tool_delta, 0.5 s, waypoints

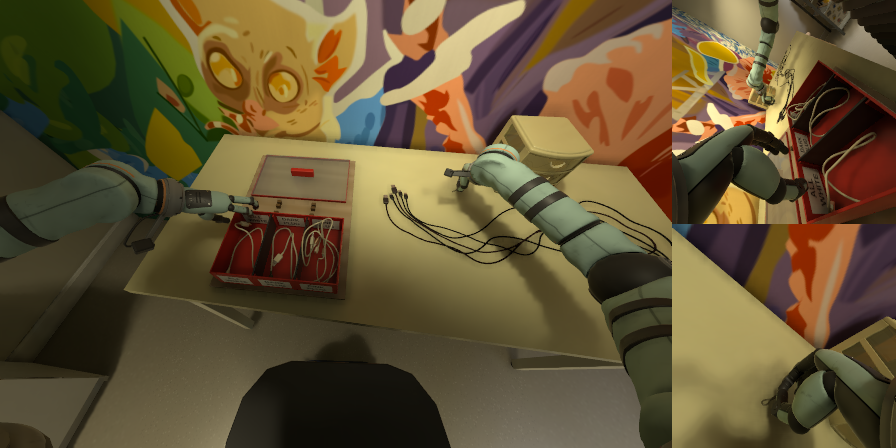R 370 524 475, -1 100 1, 41 -1 91, 0, tips 14 36 90, 16 42 91, 5 37 54. L -224 405 288, 6 94 33, -97 13 -21, 47, tips 17 -20 105, 18 -73 106, 3 -86 105. Base. Head 2 44. Camera 533, -1 84 55, 100 1 0

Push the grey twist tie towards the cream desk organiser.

R492530494490516548500t503517489i504485488m500501498 L500500500500500500499t500500500i500500500m500500500 B500500500 E499499
